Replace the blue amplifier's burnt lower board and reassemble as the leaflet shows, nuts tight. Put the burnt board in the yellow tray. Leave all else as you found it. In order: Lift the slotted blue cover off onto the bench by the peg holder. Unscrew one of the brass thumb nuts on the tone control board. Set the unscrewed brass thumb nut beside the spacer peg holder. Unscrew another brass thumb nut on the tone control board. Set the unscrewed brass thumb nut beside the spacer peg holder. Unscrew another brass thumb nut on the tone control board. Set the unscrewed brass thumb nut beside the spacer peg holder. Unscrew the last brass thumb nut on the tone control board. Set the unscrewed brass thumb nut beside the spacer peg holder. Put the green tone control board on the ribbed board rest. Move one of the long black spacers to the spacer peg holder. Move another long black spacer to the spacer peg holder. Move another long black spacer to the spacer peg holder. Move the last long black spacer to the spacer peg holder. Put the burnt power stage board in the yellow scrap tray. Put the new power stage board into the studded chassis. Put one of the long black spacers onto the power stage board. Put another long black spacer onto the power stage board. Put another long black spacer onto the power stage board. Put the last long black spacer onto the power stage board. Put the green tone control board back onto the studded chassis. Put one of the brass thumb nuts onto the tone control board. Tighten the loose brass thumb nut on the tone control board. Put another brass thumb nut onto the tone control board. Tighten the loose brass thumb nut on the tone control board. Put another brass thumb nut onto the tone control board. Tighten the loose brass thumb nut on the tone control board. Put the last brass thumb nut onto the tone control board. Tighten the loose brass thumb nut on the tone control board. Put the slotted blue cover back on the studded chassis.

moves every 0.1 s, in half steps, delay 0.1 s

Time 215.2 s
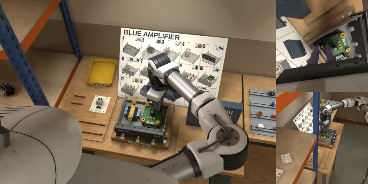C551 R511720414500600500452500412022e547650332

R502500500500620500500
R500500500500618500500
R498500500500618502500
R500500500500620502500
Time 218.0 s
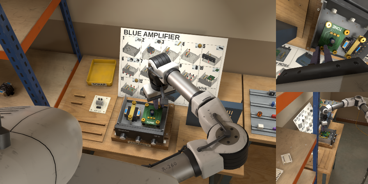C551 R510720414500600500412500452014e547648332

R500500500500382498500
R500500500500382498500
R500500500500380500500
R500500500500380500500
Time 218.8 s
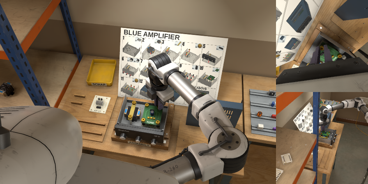C551 R510720414500600500566500425014e548653332

R500500500500380498500
R500500500500388498510
R500500500500422500509
R500500500500470500500
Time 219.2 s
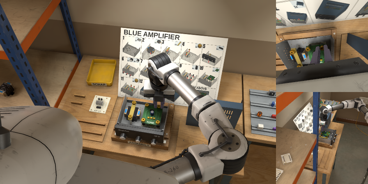C551 R510720414500600500600500499014e548655332

R500500500500536500500
R500500500500590500500
R500500502500616500500e500498500
R500500500500620502500
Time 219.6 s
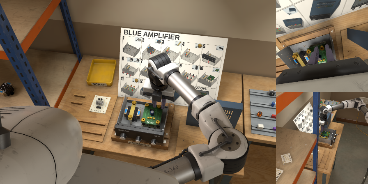C551 R510720414500600500596500473023e548654332

R500500500500620502500
R500500500500620500500
R500500500500618500500
R500500500500618502500
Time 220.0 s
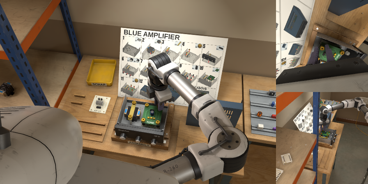C551 R510720414500600500528500404023e548653332

R500500500500620502500
R500500500500620500500
R500500500500620500500
R500500500500618502500
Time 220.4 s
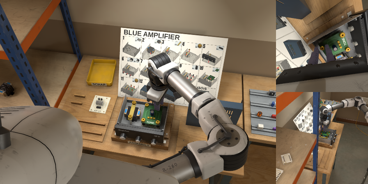C551 R510720414500600500443500418023e547650332

R500500500500618502500
R500500500500620500500
R500500500500620500500e498490500
R500500500500620502500
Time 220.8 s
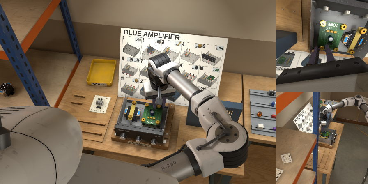C551 R511720414500600500401500483023e546647333

R500500500500620502500
R500500500498618500500
R500500500498618500500
R500500500500620500500
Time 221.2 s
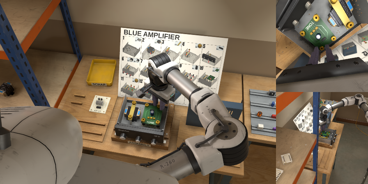C551 R510720414500600500433500574023e546644333

R500500498500620500500
R498500500500618502500
R498500500500618502500e494484504
R500500500500612500484
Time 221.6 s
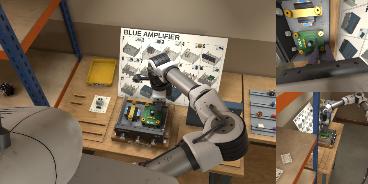C551 R510720414500600500516500599023e544639333

R502500500500578500500
R500500500500538500500
R500500500500514500500
hold
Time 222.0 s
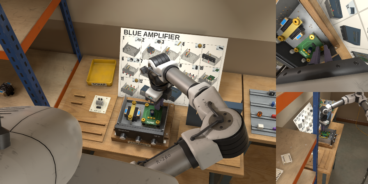C551 R510720414500600500561500579014e543636334

hold
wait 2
R500500500500450500500
R500500500500400500500
R500500500500382500500
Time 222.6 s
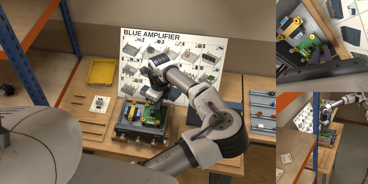C551 R510720414500600500549500587014e543637334

R500500500500382500500
R500500500500380498500
R500500500502380498500
R500500500502380500500
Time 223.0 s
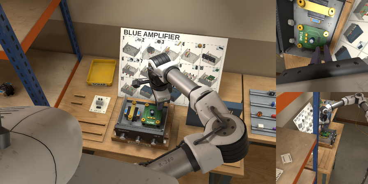C551 R510720414500600500474500597014e545641333

R500498500500382500500
R500498502500382500500
R500498502502380500500
R500498500502380500500e506524496
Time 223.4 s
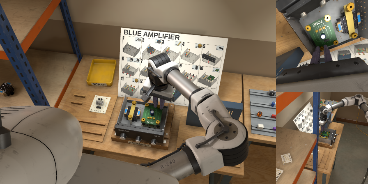C551 R510720414500600500404500529014e546645333

R500498500500380500500
R500500500500380500500
R500500500502382500500
R500498500502382500500
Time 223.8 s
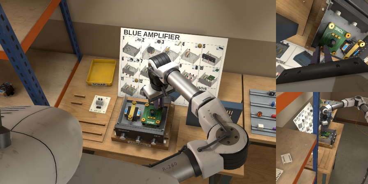C551 R511720414500600500418500443014e547649333

R500498500500380498500
R500498500500380498500
R500498500502380500500
R500498500502380500500
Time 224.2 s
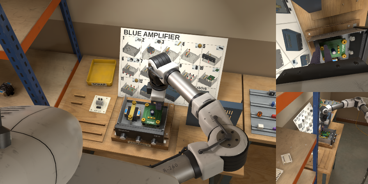C551 R511720414500600500493500400014e547652332

R498498500502382498500
R498498500500382498500
R500498500500380500500
R500498500500380500500
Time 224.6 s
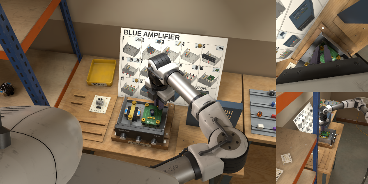C551 R511720414500600500566500425014e548654332

R500498500500388500510
R500498500500422500509
R500498500500470500500
R500498500500536500500
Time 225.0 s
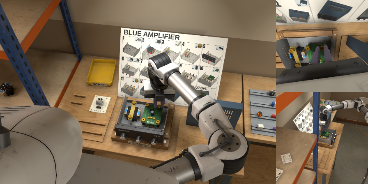C551 R510720414500600500600500499014e548655332

R500500500500592500500e500500500
R500502500500616500500
R500502500500618502500
R500500500500618502500
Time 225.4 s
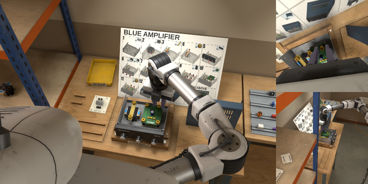C551 R511720414500600500588500452023e548655332

R500500498500620500500
R500500498500620500500
R500500500500620502500
R500500500500620502500
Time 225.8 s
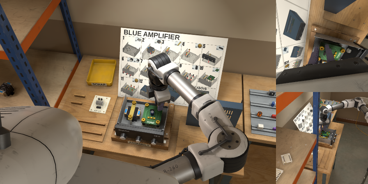C551 R511720414500600500528500404023e548652332

R500500500500618500500
R500500500500618500500
R500500500500620502500
R500500500500620502500e498492502
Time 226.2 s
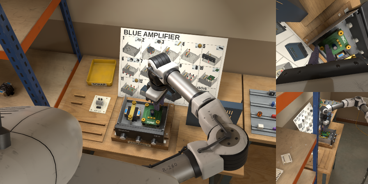C551 R511720414500600500434500425023e547649332

R500500500500620500500
R500500500500618500500
R500500500500618502500
R500500500500620502500
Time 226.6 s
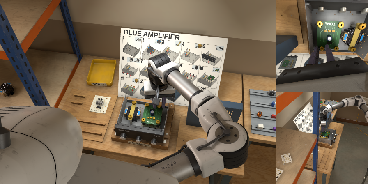C551 R511720414500600500400500505023e546647333

R500500500498620500500
R498498500500618500500
R500498500500620500500
R500500500500620502500e496486502
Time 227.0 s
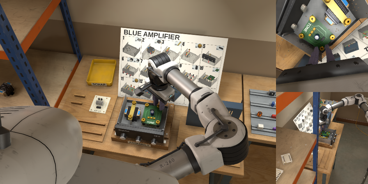C551 R510720414500600500442500581023e545642333

R500500502500618502500
R500500500500618500500
R500500500500612500484
R500500500500578500500
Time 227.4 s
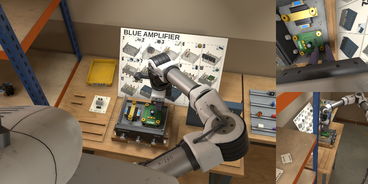C551 R511720414500600500527500596023e544638333

hold
R500500498500466500500
R500500498500414500500
R500500500500390500500
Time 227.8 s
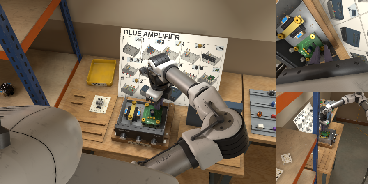C551 R510720414500600501549499587014e543637334

R500500500500386500500
R500500500500386498500e508528498
R500500500500386498500
R500500500500386500500
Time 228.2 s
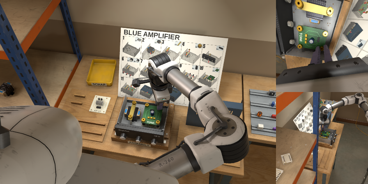C551 R510720414500600500478500598013e545642333

R500500500500386500500
R500500500500386500500
R500500502502386500500
R500500502502388500500
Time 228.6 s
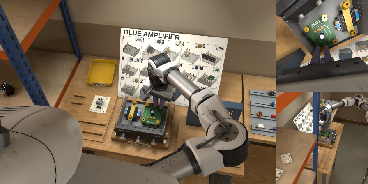C551 R510720414500600500412500547013e546646333

R500500502502388500500
R500500502500386500500
R500500500500386500500
R500500500502386500500
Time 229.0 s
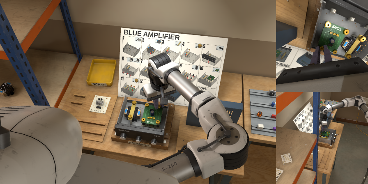C551 R511720414500600500407500464013e547649333

R500500500502386500500
R498500500500386498500
R498500500500386498500
R498500500500386500500
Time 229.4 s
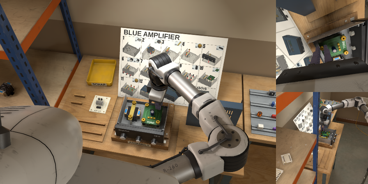C551 R511720414500600500476500403013e547651332

R498500500500386500500
R498500500500386500500
R498500500500386500500
R500500500500386500500
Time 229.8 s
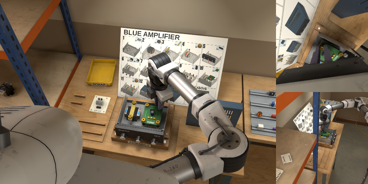C551 R511720414500600500549500413013e548653332

R500500500500386500500
R500500500500388500500e502516498
R500498500500396500500
R500496500500434500500
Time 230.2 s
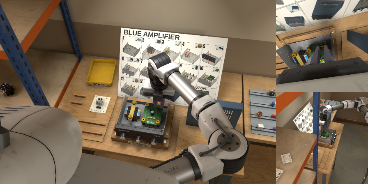C551 R510720414500600500600500490013e548655332

R500494500500476500500
hold
hold
hold
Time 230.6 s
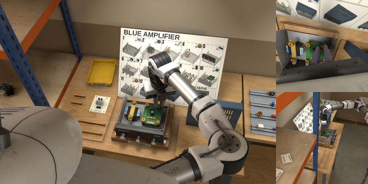C551 R510719414500600500598500520013e548656332

R500488500
R500476498
R502466492500504500500
R509462480500512500500
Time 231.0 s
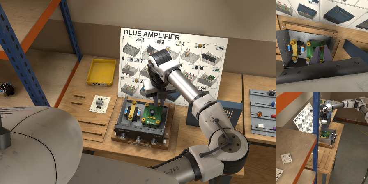C551 R511716414500600500598500519013e548655332

R520470457500530500500
R532484432500548500500
R541496410500564500500
R550500401500572500500
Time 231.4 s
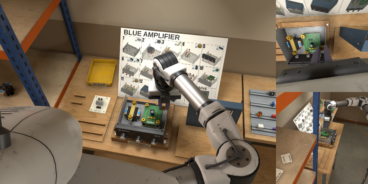C551 R516710402500600501600500492013e550651322

R555504413498570502500
R562508431498566502500
R581516450498568500500
R600522463500574500500
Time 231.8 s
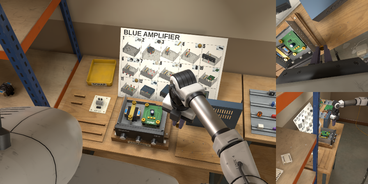C551 R528711385500600500582500443013e552649300

R614526466500578500500
R618526466500580500500
R620526467500582500500
R618526468500580500500
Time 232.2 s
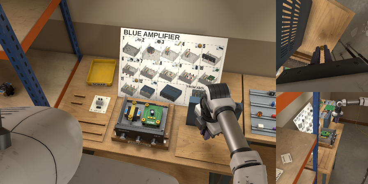C551 R550716378499600500542500409013e552651288

R604526472500570498500
R585528477500558498500
R557538485500540498500
R532550492500522500500
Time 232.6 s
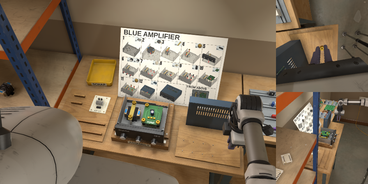C551 R574723371500600500486500401013e551654284

R514552497500510500500
R504546500
R500526500
hold
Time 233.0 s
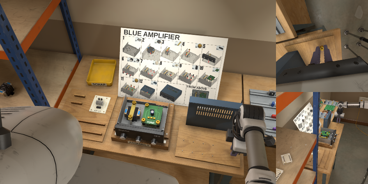C551 R577734370500600500479500402013e552659285

hold
hold
R500502500
R500504500
R500506500
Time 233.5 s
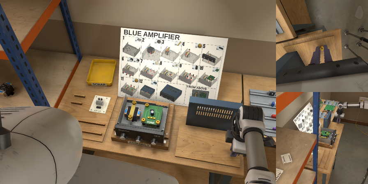C551 R577734370500600500479500402013e552659285

R500508500
R500508500
R500500500
hold
hold
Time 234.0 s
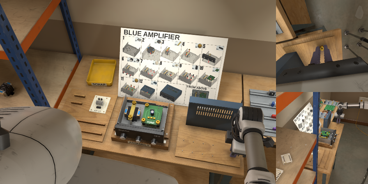C551 R577735370500600500479500402013e552660285

hold
hold
hold
R500500500500500500510
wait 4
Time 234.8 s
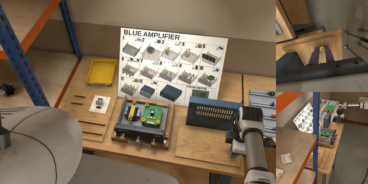C551 R577735370500600500479500402023e552660285

hold
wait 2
R500480500
R500460500
R496442502500504500500
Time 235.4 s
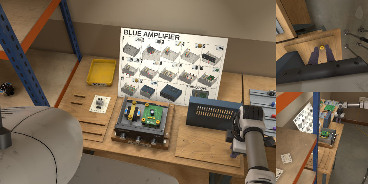C551 R577732370500600500479500402023e552659285

R490436503500510500500
R474444507500528500500
R453460511500548500500
R431476518500570500500
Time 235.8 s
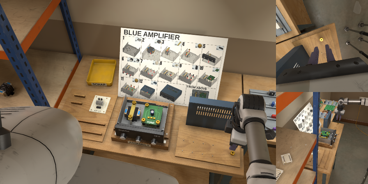C551 R574721371500600500469500405023e551652284

R415484523500588502500
R406488525500598502500
R406488525500600502500
R406488525500600502500
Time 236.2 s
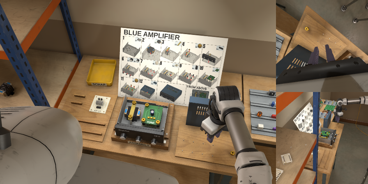C551 R554716377500600500414500448023e550646287

R406488525500600502500
R405488525500602502500
R406490525500602500500
R408492529500600500500
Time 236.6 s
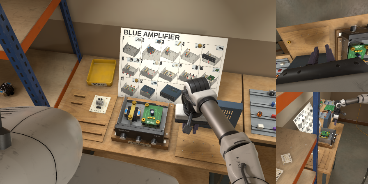C551 R534714382500600500402500521023e550638294

R412494535500600502500e493478562
R419496544500596502500e500508570
R429500548500590502500e500514570
R446502539500570502500e497510558
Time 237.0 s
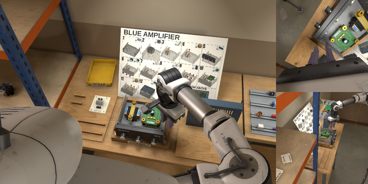C551 R515712391500600500441500581023e548634307

R463502526500548500500e502522538
R481500513502524500500e505524518
Re504514502
R500500500
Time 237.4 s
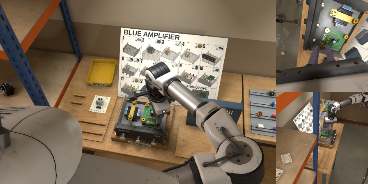C551 R509713396500600500468500595023e549638317

R500500500500500500500
hold
R500502500
R500516502
R502530502
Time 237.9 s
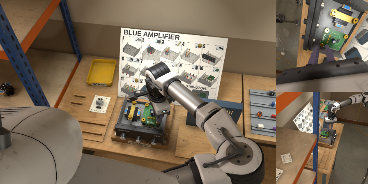C551 R509713396500600500468500595023e549638316

R502532502
R500526500
R500518500
R500508500
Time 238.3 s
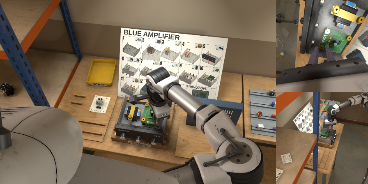C551 R509719396500600500468500595023e549641318

hold
hold
R500500500500500500484
R500502500
hold
